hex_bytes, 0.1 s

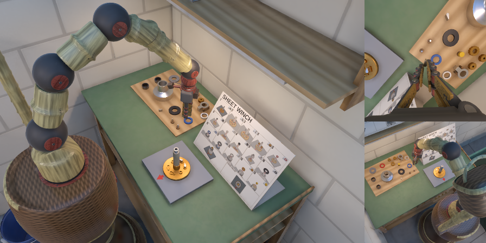R 20 991 1001, -4 100 6, 21 -5 98, 8. Base. Camera 1104, 0 72 69, 100 0 0

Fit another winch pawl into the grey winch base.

8347517AD7EF80D619FFB800800800
